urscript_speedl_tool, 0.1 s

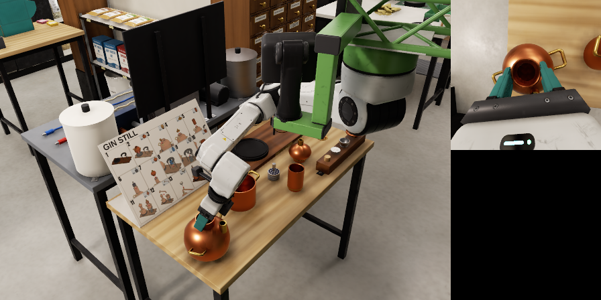R -90 792 820, -37 91 20, 48 0 88, 56. Base. Camera 921, -2 56 83, 100 4 0

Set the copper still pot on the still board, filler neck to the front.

speedl(in_tool([0.094, 0.120, -0.150, -0.04, -0.02, 0.08]), a=5)
rq_move(131)
set_base([0.000, 0.000, 0.00])
